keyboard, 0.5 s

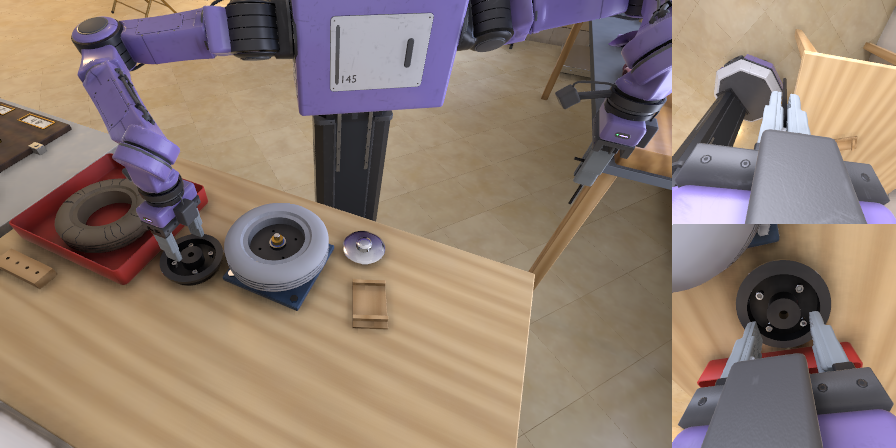R -283 566 473, 0 100 0, -40 0 -91, 56. L 436 410 503, 0 100 0, -43 0 -90, 8. Base. Camera 637, 1 73 68, 100 -2 0

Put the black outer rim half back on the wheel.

R> f26 L> x8
